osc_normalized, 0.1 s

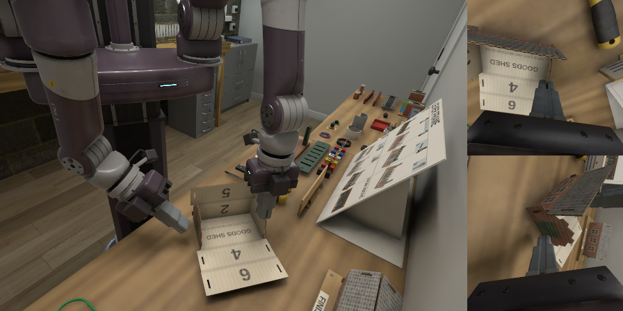R 414 17 54, 37 63 -69, 34 59 73, 0. L 465 183 76, 3 -1 -100, 19 98 0, 1. Base. Camera 768 -91 463, -72 44 -54, 46 88 9

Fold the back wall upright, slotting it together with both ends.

[0.041, -0.050, 0.031, -0.001, 0.000, 0.110, 1.00, 0.013, -0.008, 0.101, 0.000, 0.003, -0.068, 1.00, 0.000, 0.000, 0.000]
